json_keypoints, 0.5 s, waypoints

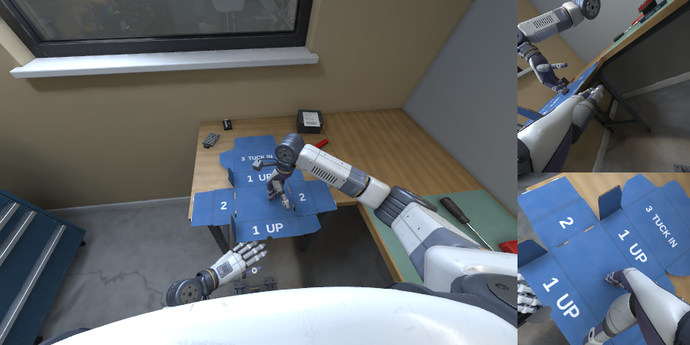R 434 -118 914, -63 -12 -77, 71 31 -63, 96, tips 15 -12 123, 21 106 124, 4 106 125, -12 107 122, -28 104 102. L 256 26 793, 17 -29 -94, -47 82 -34, 30, tips 56 -104 74, 27 -144 96, 5 -154 102, -18 -145 97, -39 -122 86. Base. Head -7 52. Camera 120 -8 1502, 61 -7 -79, -12 -99 0
{"right": {"points": [510.3, -104.1, 1006.0, 393.3, -136.4, 950.9, 475.5, -100.2, 877.4], "thumb": [15.1, -12.2, 123.0], "index": [21.1, 106.1, 124.1], "middle": [3.9, 105.8, 125.4], "ring": [-12.4, 107.1, 121.5], "little": [-28.1, 104.4, 102.2]}, "left": {"points": [234.6, 61.2, 905.3, 243.9, 46.3, 784.0, 267.2, 5.4, 801.1], "thumb": [55.6, -103.8, 74.3], "index": [27.1, -144.2, 96.4], "middle": [4.9, -153.6, 101.8], "ring": [-17.7, -144.9, 97.4], "little": [-38.7, -121.8, 85.9]}, "base": [0.0, 0.0, 0.000], "head": [-0.117, 0.909]}

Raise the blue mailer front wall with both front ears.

{"right": {"points": [511.3, -105.2, 989.3, 391.7, -137.9, 940.4, 469.9, -101.7, 862.7], "thumb": [14.9, -12.0, 123.1], "index": [21.2, 106.8, 123.4], "middle": [4.5, 128.2, 120.0], "ring": [-13.7, 114.5, 119.2]}, "left": {"points": [274.1, 51.6, 960.4, 283.1, 36.5, 839.1, 306.3, -4.0, 856.0], "index": [27.1, -144.4, 96.7], "middle": [4.4, -153.3, 102.1], "ring": [-17.6, -144.5, 97.8], "little": [-39.6, -122.3, 85.2]}, "base": [-0.3, 0.0, 0.000], "head": [-0.122, 0.899]}
